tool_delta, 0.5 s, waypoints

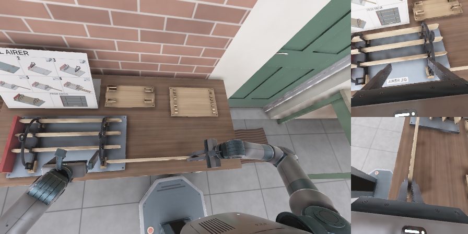R 236 849 115, -54 84 -4, -8 0 100, 11. L -277 794 108, -4 87 50, 100 0 8, 128. Base. Camera 1755, 17 92 37, 98 -18 0

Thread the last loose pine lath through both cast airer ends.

R512500510500500500489 L500500500 B500500500
